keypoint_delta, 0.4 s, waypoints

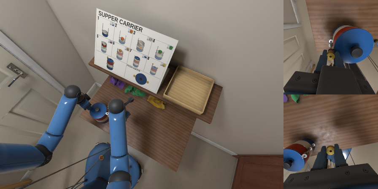R -100 825 212, 3 100 5, 85 0 -52, 23. L -337 860 286, -1 100 0, 73 0 -68, 22. Base. Camera 1037, 2 92 40, 100 -2 0

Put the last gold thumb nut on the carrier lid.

R440493517500501484496500505 L500500500495500504505500495 B500500500
